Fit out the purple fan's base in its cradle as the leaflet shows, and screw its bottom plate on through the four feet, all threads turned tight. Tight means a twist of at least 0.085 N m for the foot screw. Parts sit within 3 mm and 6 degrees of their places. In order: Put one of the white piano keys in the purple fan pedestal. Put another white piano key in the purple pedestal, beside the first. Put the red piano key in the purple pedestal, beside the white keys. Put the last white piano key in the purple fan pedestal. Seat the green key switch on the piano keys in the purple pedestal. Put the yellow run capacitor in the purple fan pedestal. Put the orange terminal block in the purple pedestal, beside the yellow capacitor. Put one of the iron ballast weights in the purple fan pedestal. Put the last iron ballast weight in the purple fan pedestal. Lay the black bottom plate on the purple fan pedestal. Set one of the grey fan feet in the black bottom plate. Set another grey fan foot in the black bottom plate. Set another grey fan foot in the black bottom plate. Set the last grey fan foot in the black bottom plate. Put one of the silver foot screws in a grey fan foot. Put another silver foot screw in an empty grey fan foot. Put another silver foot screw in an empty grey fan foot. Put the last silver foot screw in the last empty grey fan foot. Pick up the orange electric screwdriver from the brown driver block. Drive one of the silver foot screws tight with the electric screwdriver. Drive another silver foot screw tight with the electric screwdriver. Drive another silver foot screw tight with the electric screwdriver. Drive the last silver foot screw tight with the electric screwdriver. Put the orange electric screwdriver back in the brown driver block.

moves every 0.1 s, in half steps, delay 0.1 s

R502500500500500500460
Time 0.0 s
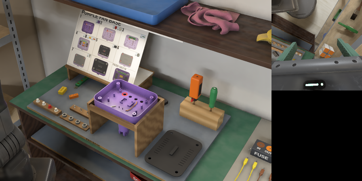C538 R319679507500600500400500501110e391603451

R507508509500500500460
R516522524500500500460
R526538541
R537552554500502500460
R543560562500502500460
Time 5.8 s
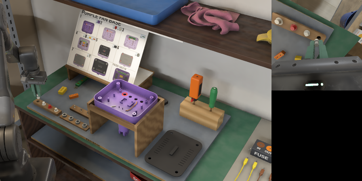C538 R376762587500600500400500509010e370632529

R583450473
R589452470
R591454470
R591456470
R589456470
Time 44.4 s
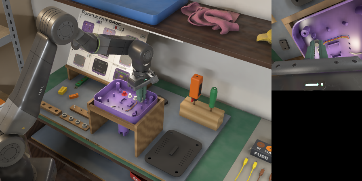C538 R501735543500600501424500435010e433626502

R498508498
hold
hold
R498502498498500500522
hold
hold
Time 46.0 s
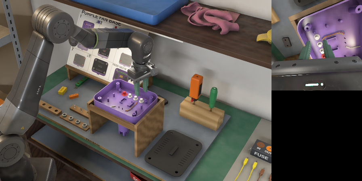C538 R501725543500600500424500435032e430624500

R483484557509476491500
R480490568511472489500
R478496570511468489500
R476502568511466487500
R474506566509466487500
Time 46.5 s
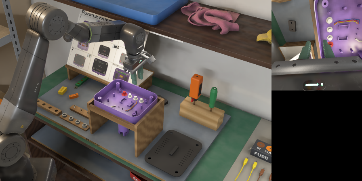C538 R496721559507599510442512419032e425623503

R470506562509468487500
R467510557507468487500
R463514553505466486500
R461518551505466486500
R460518547505466484500
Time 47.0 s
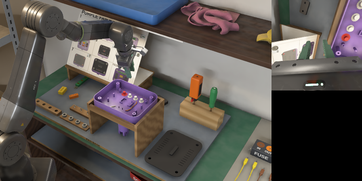C538 R488725576514597520473523407032e420624508

R454520544503466484500
R450524542501466486500
R446526539501466486500
R444528539501468484500
R438528537501468484500
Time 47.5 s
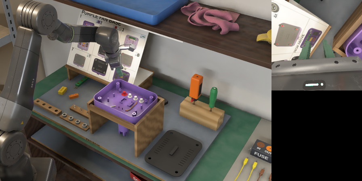C538 R476731589520594528507527404032e414625514

R437530534501468484500
R433530534501466484500
R428532536499466484500
R424534535500468482500
R422538537500470482500
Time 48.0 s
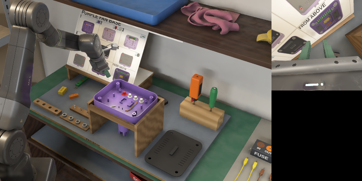C538 R459740600524591535541523412032e406627520

R418538539502468482500
R418538541502468482500
R416540541500470480500
R416542543500472480500
R415546546500472482500
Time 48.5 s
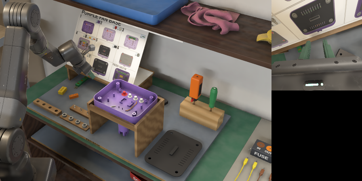C538 R437751611529586542568513428032e397633529

R425550547500474482500
R441552547501478484500
R462548543501484490500
R487540533501492494500
R502526520
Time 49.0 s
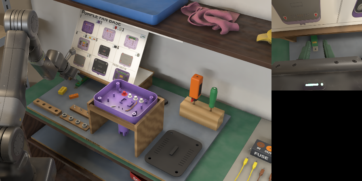C538 R418765624532582548583501444032e392645541

R507510507
R504500502
hold
R500498498500498500500
hold
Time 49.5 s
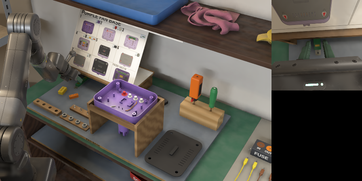C538 R419769627532581549583500445032e392649544

hold
hold
R503514506502500500504
R509526515502498500500
R510530517
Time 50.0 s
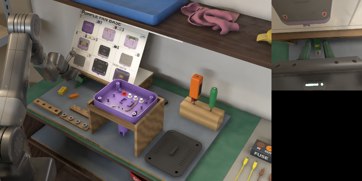C538 R419770627532581549584500446032e393650544

R509520513
R506510505
hold
hold
hold
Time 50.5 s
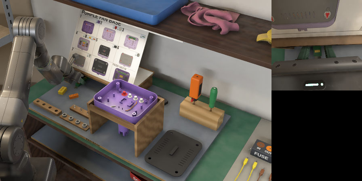C538 R421775630531581550584500446036e395655547

hold
hold
R500500498500500500474
hold
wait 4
R498490496
